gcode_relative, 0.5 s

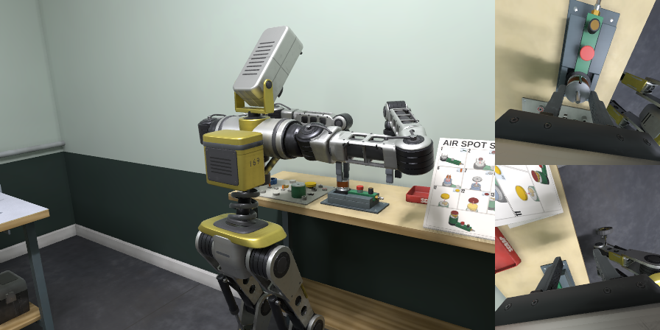R 277 -369 159, 0 0 -100, -100 -3 0, 58. L 387 -121 97, 0 0 -100, -100 -6 0, 44. Base. Camera -975 -908 536, 71 67 -23, 67 -74 -6

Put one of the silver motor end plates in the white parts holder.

T1 G91 G1 X3.7 Y7.8 Z-0.2
T2 G91 G1 X-3.8 Y11.9 Z50.1 A0.0 B0.0 C0.0 S34.8
